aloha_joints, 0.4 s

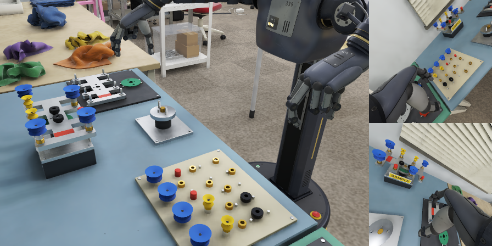R joints 88 27 -74 98 -128 103 -97, 596 -107 223, 0 0 -100, 93 -37 0, 84, tips 15 -1 125, 23 96 126, 6 99 126, -10 40 66, -21 39 59. L joints 4 79 23 110 86 -82 2, 453 443 238, -1 0 -100, -96 26 1, 57, tips 15 -10 124, 24 -80 125, 6 -84 125, -10 -40 66, -21 -39 60. Torso joints 652. Base. Camera 934 791 547, -42 -74 -52, -87 49 1
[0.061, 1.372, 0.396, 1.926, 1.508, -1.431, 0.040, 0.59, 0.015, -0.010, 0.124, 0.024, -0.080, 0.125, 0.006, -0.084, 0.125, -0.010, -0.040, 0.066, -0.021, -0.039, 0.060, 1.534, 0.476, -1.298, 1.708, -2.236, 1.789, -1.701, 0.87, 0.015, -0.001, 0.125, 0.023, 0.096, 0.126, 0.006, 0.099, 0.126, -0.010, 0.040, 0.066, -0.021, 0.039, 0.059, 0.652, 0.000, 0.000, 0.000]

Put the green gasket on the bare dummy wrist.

[0.393, 1.268, -0.104, 1.691, 1.608, -1.319, -0.461, 0.39, 0.015, -0.019, 0.124, 0.024, -0.072, 0.125, 0.006, -0.072, 0.125, -0.010, -0.040, 0.066, -0.022, -0.039, 0.060, 1.662, 0.531, -1.562, 1.711, -2.096, 1.834, -1.281, 0.92, 0.015, -0.005, 0.124, 0.024, 0.098, 0.126, 0.006, 0.099, 0.125, -0.010, 0.040, 0.067, -0.022, 0.039, 0.060, 0.652, 0.000, 0.000, 0.000]
